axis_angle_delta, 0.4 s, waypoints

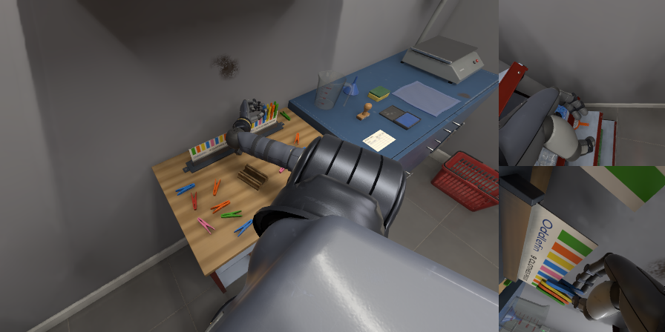R 418 -696 141, -40 -91 -6, 91 -40 4, 8, tips 15 34 124, 24 57 125, 5 57 125, -10 43 56, -22 42 51. L 551 350 211, 0 0 -100, -98 -19 0, 36, tips 15 -21 124, 24 -72 125, 6 -73 125, -10 -40 66, -21 -39 60. Base. Head -58 52. Camera 90 -64 663, 33 -53 -79, -85 -53 0

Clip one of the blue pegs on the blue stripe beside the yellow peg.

right position: 0.0 0.0 -0.2; rotation: 0.36 -0.93 -0.06 0.1; gripper: 0.0; thumb: 0.4 2.0 -0.7; index: -0.3 -1.1 -0.4; middle: 0.0 -0.8 -0.4; ring: -0.1 -0.1 0.0; little: 0.0 0.0 0.0
left position: 0.0 0.0 0.0; gripper: 3.6; thumb: 0.0 0.1 0.0; index: 0.0 0.0 0.0; middle: 0.0 0.0 0.0; ring: 0.0 0.0 0.0; little: 0.0 0.0 0.0
base: 0.0 0.0 0.0
